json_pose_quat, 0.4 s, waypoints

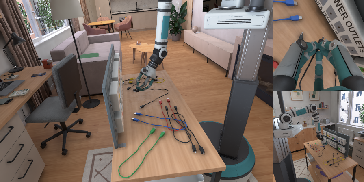R 479 414 916, 36 51 -78, 64 -74 -19, 10, tips 0 -13 146, 11 -4 145, 7 10 145, -7 12 145, -12 -6 146. Base. Camera 21 1221 1410, 45 -75 -48, -88 -47 -9
{"arm": {"position": [0.479, 0.414, 0.916], "rotation": [0.198, -0.895, -0.298, -0.267], "gripper": 0.010, "thumb": [0.000, -0.013, 0.146], "index": [0.011, -0.004, 0.145], "middle": [0.007, 0.010, 0.145], "ring": [-0.007, 0.012, 0.145], "little": [-0.012, -0.006, 0.146]}, "base": [0.000, 0.000, 0.000]}

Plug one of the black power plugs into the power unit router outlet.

{"arm": {"position": [0.487, 0.420, 0.915], "rotation": [0.158, -0.925, -0.165, -0.303], "gripper": 0.000, "thumb": [0.000, -0.012, 0.144], "index": [0.010, -0.003, 0.145], "middle": [0.006, 0.008, 0.145], "ring": [-0.007, 0.009, 0.145], "little": [-0.010, -0.004, 0.145]}}
